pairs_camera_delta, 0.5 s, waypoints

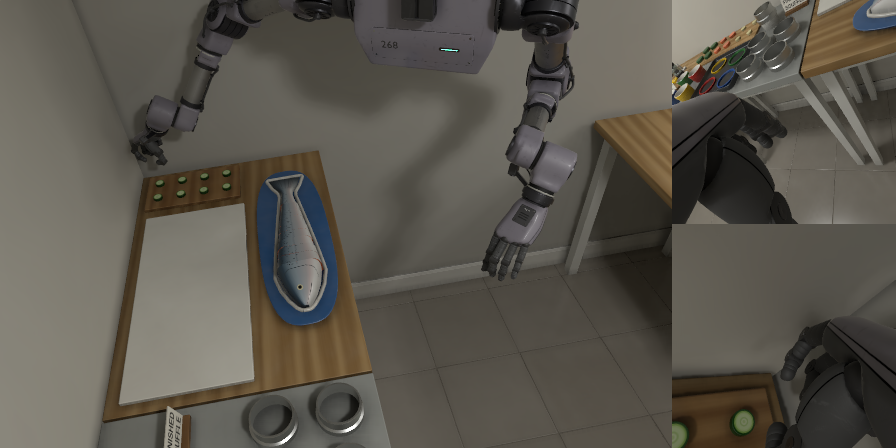R -557 -187 1636, 9 73 68, -85 -29 43, 23, tips 15 20 108, 23 73 110, 5 44 74, -11 40 66, -27 38 60. L 371 67 1178, 8 73 68, 72 -51 46, 96, tips 15 12 123, 26 -105 124, 5 -106 125, -16 -106 122, -40 -102 103. Base. Camera 1027, -8 -73 -68

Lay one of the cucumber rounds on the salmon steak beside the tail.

R: position x=+1 y=+24 z=+23 rotation rx=+0.0 ry=-0.4 rz=+0.4 grip=+1 thumb thumb_x=+0 thumb_y=-1 thumb_z=+0 index index_x=+0 index_y=+0 index_z=+1 middle middle_x=+0 middle_y=+0 middle_z=+0 ring ring_x=+0 ring_y=+0 ring_z=-1 little little_x=+0 little_y=-1 little_z=-1 | L: position x=+0 y=+0 z=+0 | base forward=+0 left=+0 turn_left=+0.0
